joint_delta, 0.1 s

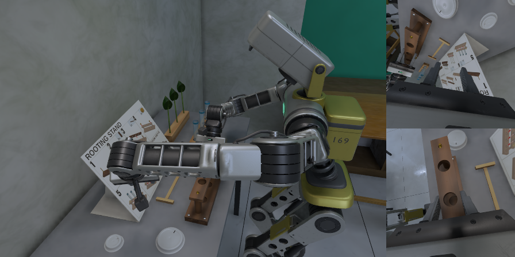R joints 62 7 -68 103 -113 77 -4, 356 148 105, 0 58 -82, 100 -1 0, 46. L joints -31 121 20 74 -26 74 -78, 479 400 244, 22 -53 -82, 92 38 0, 48. Torso joints 355. Base. Camera 171 854 722, 27 -81 -52, -96 -29 -4

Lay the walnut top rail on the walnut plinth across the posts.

R497501498497499496496490 L499500500499500500500500 B500500500
